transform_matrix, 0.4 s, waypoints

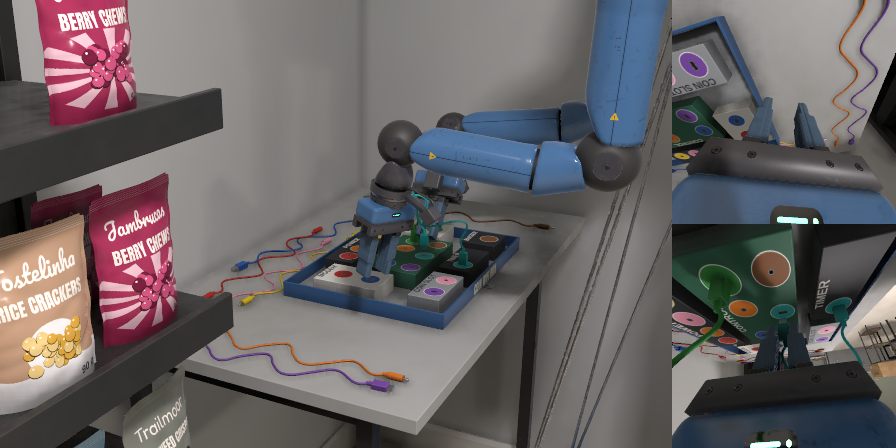R 443 -43 888, 5 58 -81, -100 8 0, 16. L 443 252 921, 20 2 -98, 47 88 11, 33. Base. Camera -52 1526 1468, 38 -86 -33, -92 -40 -1
right matrix: -0.064 -0.997 0.047 0.443 -0.811 0.080 0.580 -0.043 -0.582 -0.001 -0.813 0.888; gripper: 0.016
left matrix: -0.862 0.468 0.197 0.443 0.480 0.877 0.016 0.252 -0.165 0.108 -0.980 0.921; gripper: 0.033
base: 0.000 0.000 0.000

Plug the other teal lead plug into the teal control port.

right matrix: -0.071 -0.996 0.050 0.443 -0.809 0.087 0.581 -0.044 -0.584 0.000 -0.812 0.886; gripper: 0.000
